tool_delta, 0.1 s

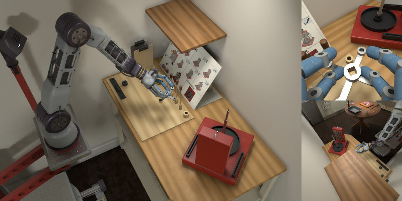R 27 1213 1078, 79 57 -23, -28 0 -96, 43, tips 18 -30 146, 18 30 147, -18 20 150, -18 -18 150. Base. Camera 1421, -4 77 64, 100 5 0

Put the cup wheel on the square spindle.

R547520520491501506501t500499501i500500500m500487496r500514496 B500500500
